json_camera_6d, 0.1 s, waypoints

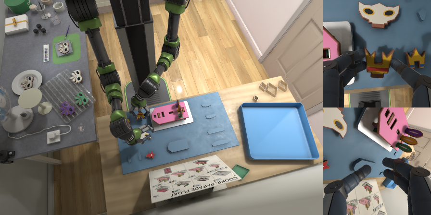R -66 142 1023, 63 -4 77, 33 -89 -32, 20, tips 0 -19 146, 12 18 146, -12 18 146. L -131 52 1164, 3 73 68, -100 8 -3, 40, tips 0 31 145, 12 -28 146, -12 -24 147. Base. Camera 1172, -1 -39 -92
{"right": {"position": [-0.066, 0.142, 1.023], "rotation": [-0.700, -0.460, 0.546, 0.332, -0.887, -0.323], "gripper": 0.020, "thumb": [0.000, -0.019, 0.146], "index": [0.012, 0.018, 0.146], "middle": [-0.012, 0.018, 0.146]}, "left": {"position": [-0.131, 0.052, 1.164], "rotation": [0.073, 0.676, -0.733, -0.997, 0.075, -0.030], "gripper": 0.040, "thumb": [0.000, 0.031, 0.145], "index": [0.012, -0.028, 0.146], "middle": [-0.012, -0.024, 0.147]}, "base": [0.000, 0.000, 0.000]}

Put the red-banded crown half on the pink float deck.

{"right": {"position": [-0.066, 0.142, 1.023], "rotation": [-0.693, -0.467, 0.549, 0.335, -0.883, -0.327], "gripper": 0.020, "thumb": [0.000, -0.020, 0.145], "index": [0.012, 0.018, 0.146], "middle": [-0.012, 0.018, 0.146]}, "left": {"position": [-0.111, 0.049, 1.133], "rotation": [-0.090, 0.554, -0.827, -0.995, -0.078, 0.055], "gripper": 0.026, "thumb": [0.000, 0.028, 0.145], "index": [0.012, -0.025, 0.146], "middle": [-0.012, -0.019, 0.146]}, "base": [0.000, 0.000, 0.001]}
